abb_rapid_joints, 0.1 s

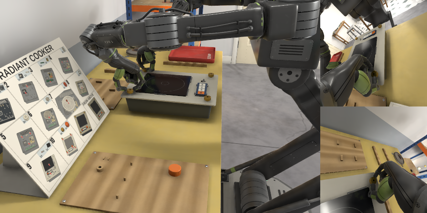R joints 85 24 -102 102 50 -97 123, 498 -113 68, 0 0 -100, 75 -67 0, 10, tips 16 29 107, 18 63 108, 6 45 62, -10 43 56, -22 42 51. L joints 84 13 -101 46 126 -96 -120, 505 98 72, 0 1 -100, 88 47 0, 10, tips 17 -30 106, 18 -64 109, 7 -45 62, -10 -43 56, -22 -42 51. Torso joints 353. Base. Camera 230 984 506, 16 -87 -47, -98 -18 0
T_ROB_R: MoveAbsJ [84.5,24.2,-102.3,102.4,50.4,-96.9,123.3], vmax, fine, tool0;
T_ROB_R: g_MoveTo 10.2;
T_ROB_R: Set_thumb [15.7,29.2,106.6];
T_ROB_R: Set_index [17.8,63.3,107.5];
T_ROB_R: Set_middle [6.4,45.5,62.5];
T_ROB_R: Set_ring [-9.8,42.8,55.6];
T_ROB_R: Set_little [-21.7,41.9,50.7];
T_ROB_L: MoveAbsJ [84.3,13.2,-100.7,46.4,125.9,-96.4,-120.5], vmax, fine, tool0;
T_ROB_L: g_MoveTo 9.7;
T_ROB_L: Set_thumb [17.5,-29.7,106.3];
T_ROB_L: Set_index [17.6,-63.8,108.8];
T_ROB_L: Set_middle [6.6,-45.0,62.4];
T_ROB_L: Set_ring [-10.0,-43.2,55.9];
T_ROB_L: Set_little [-21.8,-41.8,50.7];
Set_torso [353.3];
Set_base [0.0,0.0,0.0];

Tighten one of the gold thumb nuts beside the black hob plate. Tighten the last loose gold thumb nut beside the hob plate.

T_ROB_R: MoveAbsJ [87.8,31.2,-105.6,109.1,45.5,-82.6,104.9], vmax, fine, tool0;
T_ROB_R: g_MoveTo 20.0;
T_ROB_R: Set_thumb [15.7,20.2,106.6];
T_ROB_R: Set_index [16.8,72.3,107.5];
T_ROB_R: Set_middle [6.4,44.5,67.5];
T_ROB_R: Set_ring [-9.8,41.8,57.6];
T_ROB_R: Set_little [-21.7,40.9,51.7];
T_ROB_L: MoveAbsJ [84.8,22.9,-99.5,59.2,128.9,-81.6,-98.9], vmax, fine, tool0;
T_ROB_L: g_MoveTo 19.8;
T_ROB_L: Set_thumb [17.5,-21.7,107.3];
T_ROB_L: Set_index [16.6,-73.8,107.8];
T_ROB_L: Set_middle [6.6,-44.0,67.4];
T_ROB_L: Set_ring [-10.0,-43.2,58.9];
T_ROB_L: Set_little [-21.7,-40.8,51.7];
Set_torso [351.7];
Set_base [-0.1,0.0,0.0];
